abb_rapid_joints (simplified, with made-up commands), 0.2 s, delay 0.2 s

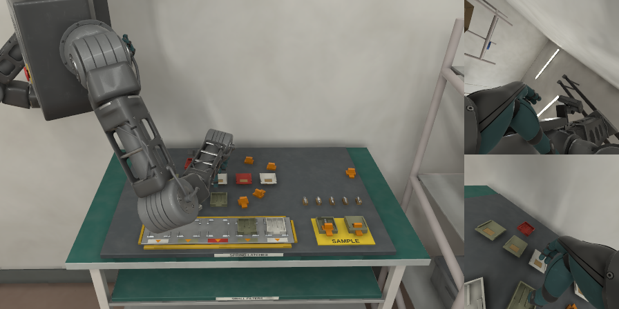R joints 5 38 -44 111 40 -51 -16, 376 -92 91, 0 -1 -100, 51 86 -1, 67, tips 15 6 124, 24 88 125, 7 88 126, -10 40 66. L joints -54 13 -7 138 155 -81 13, 146 147 518, -40 -20 90, -79 57 -22, 96, tips 15 12 123, 21 -106 124, 4 -106 125, -13 -107 122. Torso joints 567. Base. Camera -119 -1053 873, 42 73 -54, 87 -50 0
T_ROB_R: MoveAbsJ [5.2,38.1,-44.0,110.8,39.6,-51.1,-15.9], v10, fine, tool0;
T_ROB_R: g_MoveTo 67.0;
T_ROB_R: Set_thumb [15.3,6.0,124.3];
T_ROB_R: Set_index [23.8,88.1,125.4];
T_ROB_R: Set_middle [6.8,87.9,125.6];
T_ROB_R: Set_ring [-9.9,40.1,65.7];
T_ROB_L: MoveAbsJ [-54.5,12.5,-6.7,138.0,154.5,-80.7,12.6], v10, fine, tool0;
T_ROB_L: g_MoveTo 96.0;
T_ROB_L: Set_thumb [15.1,12.0,123.1];
T_ROB_L: Set_index [21.1,-105.7,124.2];
T_ROB_L: Set_middle [4.0,-106.2,125.3];
T_ROB_L: Set_ring [-12.5,-106.9,121.5];
Set_torso [566.7];
Set_base [0.0,0.0,0.0];

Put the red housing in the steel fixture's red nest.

T_ROB_R: MoveAbsJ [25.1,25.2,-57.9,93.2,64.3,-63.5,-55.3], v400, fine, tool0;
T_ROB_R: g_MoveTo 66.8;
T_ROB_R: Set_thumb [15.3,5.8,124.3];
T_ROB_R: Set_index [23.7,88.0,125.4];
T_ROB_R: Set_middle [6.8,87.8,125.6];
T_ROB_R: Set_ring [-10.0,40.6,65.3];
T_ROB_L: MoveAbsJ [-54.5,12.6,-6.7,137.9,154.5,-80.8,12.5], v10, fine, tool0;
T_ROB_L: Set_thumb [15.0,11.9,123.1];
Set_base [-0.2,0.1,0.0];
